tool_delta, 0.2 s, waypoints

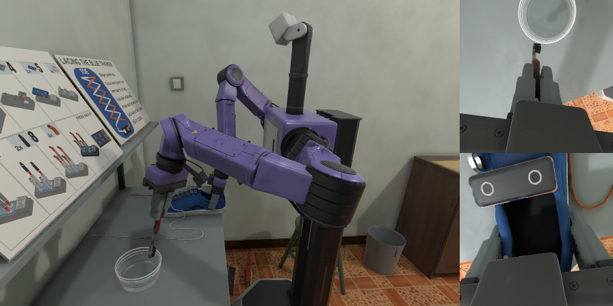R -63 525 926, -28 96 -2, -5 1 100, 73. L -169 333 527, -26 97 -5, 56 19 81, 9. Base. Camera 567, 1 31 95, 100 -2 0

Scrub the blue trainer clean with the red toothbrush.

R499503506499499502490 L501500500500500500491 B500500500
